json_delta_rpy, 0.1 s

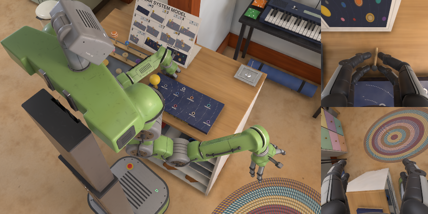R 378 -574 1076, 26 -33 -91, -95 6 -29, 126, tips 18 -74 147, 18 74 147, -18 74 147, -18 -74 147. L 591 126 872, 34 5 -94, 14 -99 0, 13, tips 19 14 147, 18 -15 147, -18 -18 147, -18 16 147. Base. Camera -215 -575 2260, 36 37 -85, 67 -74 -3

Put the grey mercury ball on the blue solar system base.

{"left": {"grip": 0.02, "thumb": {"thumb_x": 0.0, "thumb_y": -1.7, "thumb_z": 0.0}, "index": {"index_x": 0.0, "index_y": 2.0, "index_z": 0.0}, "middle": {"middle_x": 0.0, "middle_y": 1.4, "middle_z": 0.0}, "ring": {"ring_x": 0.0, "ring_y": -1.5, "ring_z": 0.0}}}
